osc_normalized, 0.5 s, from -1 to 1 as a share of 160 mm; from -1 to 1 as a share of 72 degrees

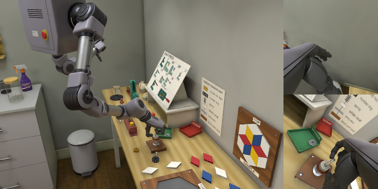R 218 -412 77, 0 0 -100, 82 -57 0, 21, tips 15 21 108, 23 71 109, 5 43 74, -11 40 66, -27 38 59. L 546 418 301, 38 6 -92, 2 -100 -5, 96, tips 15 12 123, 26 -105 124, 5 -106 125, -16 -106 122, -40 -102 103. Camera -637 -1060 779, 70 60 -40, 64 -77 -4

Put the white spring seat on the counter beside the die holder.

[0.028, 0.025, -0.090, 0.000, 0.000, 0.004, 0.56, 0.000, 0.000, 0.000, 0.000, 0.000, 0.000, 0.000, 0.000, 0.000, 0.000, 0.000, 0.000, 0.000, 0.000, 0.000, 0.000, 0.000, 0.000, 0.000, 0.000, 0.000, -1.00, 0.000, 0.000, 0.000, 0.000, 0.000, 0.000, 0.000, 0.000, 0.000, 0.000, 0.000, 0.000, 0.000, 0.000, 0.000]
